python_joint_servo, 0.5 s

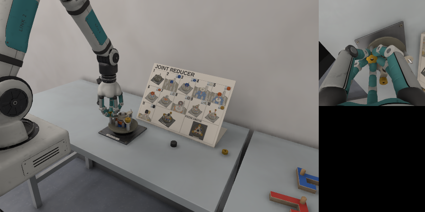R joints -5 21 123 0 37 81, 492 39 95, 0 0 -100, 25 -97 0, 18, tips 0 -17 146, 16 -8 146, 12 13 146, -7 15 145, -17 -3 146. Torso joints 664. Base. Camera -175 -571 565, 79 43 -43, 50 -86 5
arm.servo_j([-0.088, 0.358, 2.142, 0.001, 0.642, 1.409])
arm.gripper.move(0.018)
arm.move_thumb(0.000, -0.017, 0.146)
arm.move_index(0.016, -0.008, 0.146)
arm.move_middle(0.012, 0.013, 0.146)
arm.move_ring(-0.007, 0.015, 0.145)
arm.move_little(-0.017, -0.003, 0.146)
torso.move(0.664)
base.move(0.000, 0.000, 0.000)

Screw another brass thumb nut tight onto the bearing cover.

arm.servo_j([-0.090, 0.356, 2.142, -0.001, 0.643, 2.132])
arm.gripper.move(0.004)
arm.move_thumb(0.000, 0.003, 0.133)
arm.move_index(-0.010, 0.008, 0.125)
arm.move_middle(-0.007, -0.009, 0.127)
arm.move_ring(0.003, -0.012, 0.126)
arm.move_little(0.012, -0.003, 0.127)
